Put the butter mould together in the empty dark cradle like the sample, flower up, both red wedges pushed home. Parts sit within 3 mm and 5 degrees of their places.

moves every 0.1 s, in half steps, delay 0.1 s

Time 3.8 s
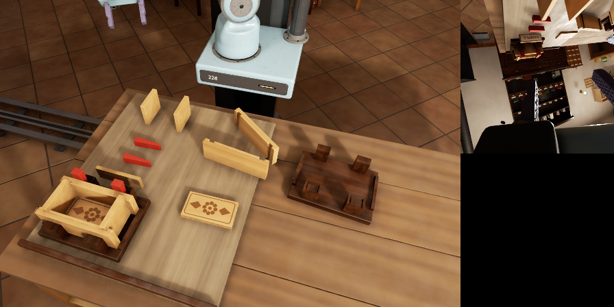C551 R427610443516559421599495516072e471516484

hold
R500504500
R500514500e500514500
R500526500e503528500
R500538500e500538500
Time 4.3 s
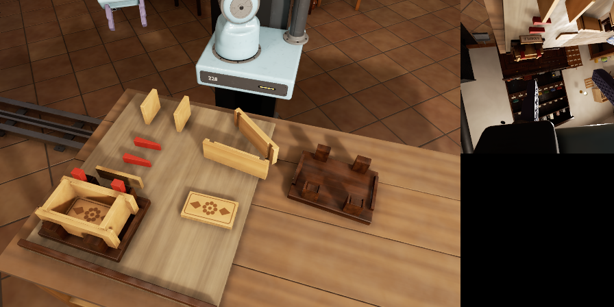C551 R427613443516559421599495516072e470519484

R500548500e493542499
R500548500e493542499
R500542500e497540500
R500540500e500540500
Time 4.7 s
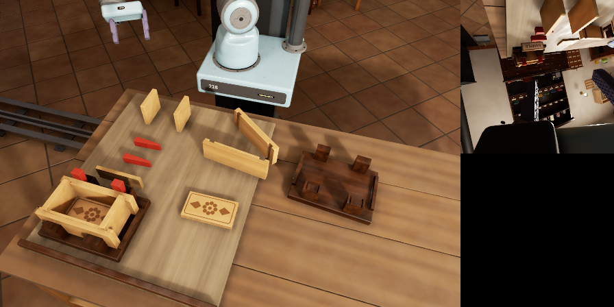C551 R427623443516559421599495516072e469528484

R500540500e500540500
R500540500e500540500
R500538500e500540500
R500538500e503540500
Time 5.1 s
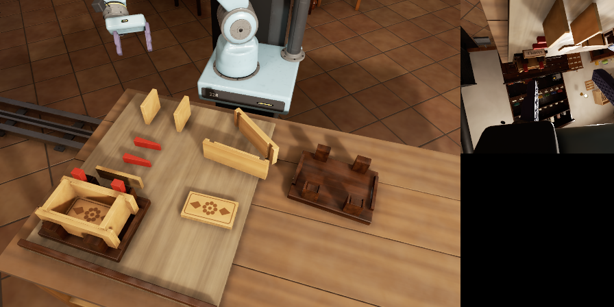C551 R427632443516559421599495516072e469537484

R500540500e503540500
R500540500e502540501
R500540500e502540501
R500538500e503540500
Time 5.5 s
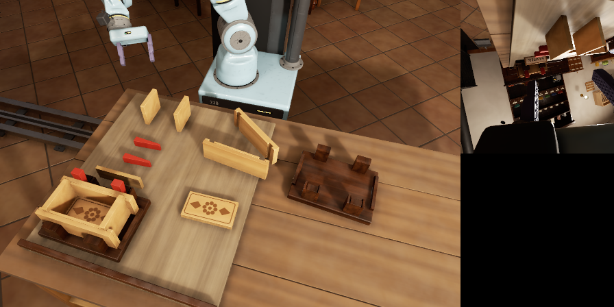C551 R427641443516559421599495516072e469546484

R500534500e507538501
R500522500e510530501
R500510500
R500502500
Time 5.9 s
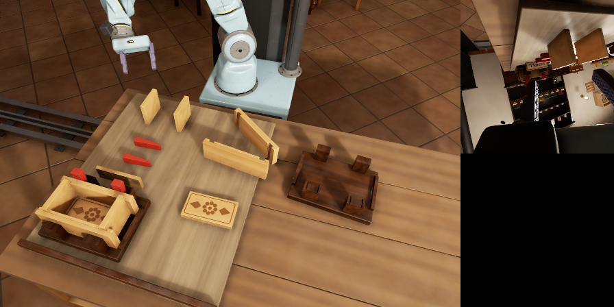C551 R427646443516559421599495516072e471552484

hold
hold
hold
R508486488502496501500
R516472469504490501500
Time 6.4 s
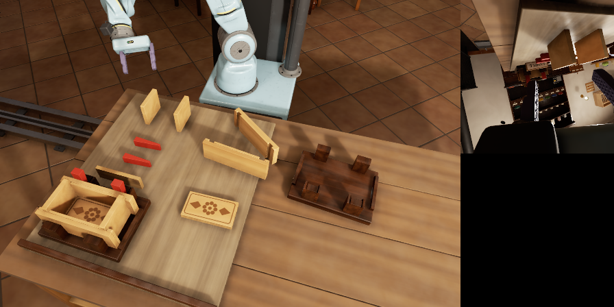C551 R427646443516559421599495516072e472552484

R532472441506484502500
R544482419509476502500
R551488407510472503500
R554494404510472506500
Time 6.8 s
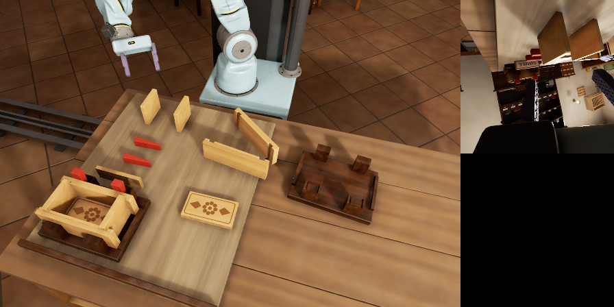C551 R435641429526564428595495530072e478550479

R554498407510472506500
R551502407509472505500
R551504404508472507500
R551506404508472507500
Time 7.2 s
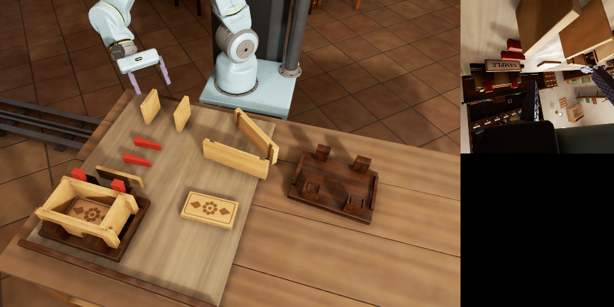C551 R446640408538570440587496550072e479551471

R551508407508472507500
R550510405508472509500
R550510405508472509500
R548512407506472508500
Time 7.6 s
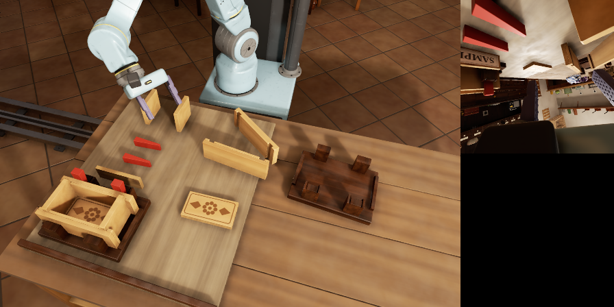C551 R457642387545576453574497567072e477555459

R550514405506472508500
R548514407505474510500
R550516405505472510500
R548518407504472511500
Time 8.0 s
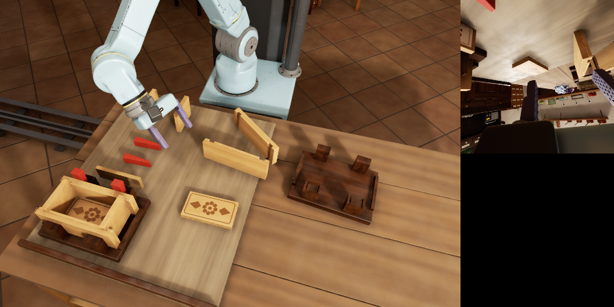C551 R468645366548581467558498581072e476562443

R548520407504474511500
R547522409504474511500
R544528409502474510500
R542532415502474510500
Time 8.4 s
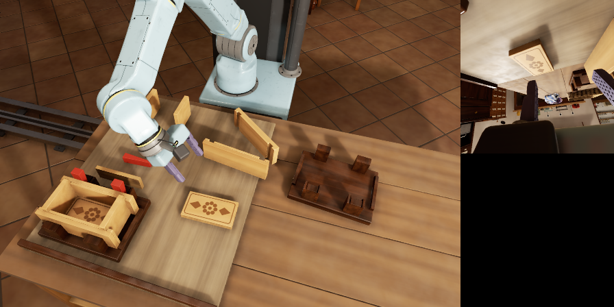C551 R478650346547586480540499592072e478574425

R533532434502480507500
R524530457500488506500
R508518481
R502506494
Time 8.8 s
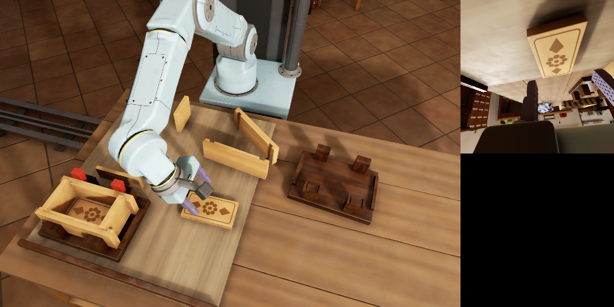C551 R485657333545589487528500596072e480583415

hold
hold
R507514504500498500500
R516528506e496504499
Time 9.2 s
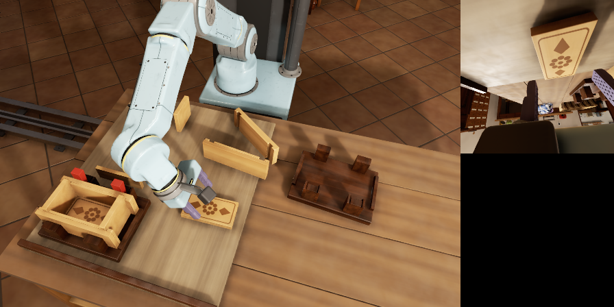C551 R485657333545588487528500596072e480583414

R517540502
R511540499
R507532498
R504520501
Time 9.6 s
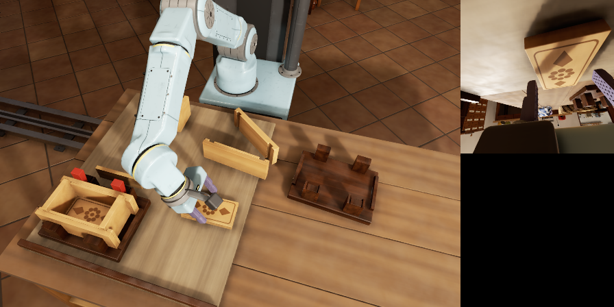C551 R488665333545589488527500596072e479586413

R502512501
R502506501
hold
R500502500
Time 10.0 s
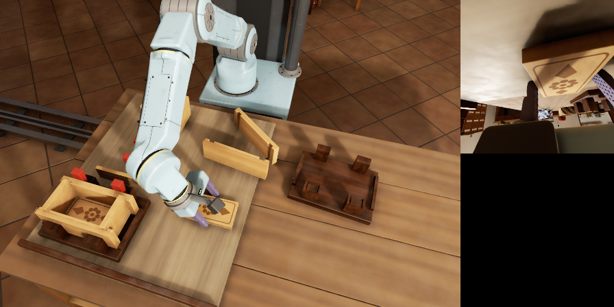C551 R489668334545588488527500596072e479586412

hold
hold
R500500500498500499460
R500500500498500499460
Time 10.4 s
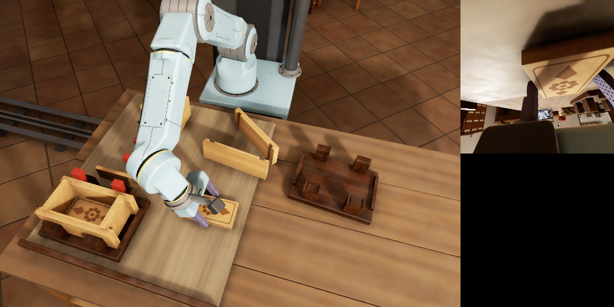C551 R489668334545588487527500596072e479586412

R500498500500500500460
R500498500500500500490
R500500500500500500490
R500500500500500500490
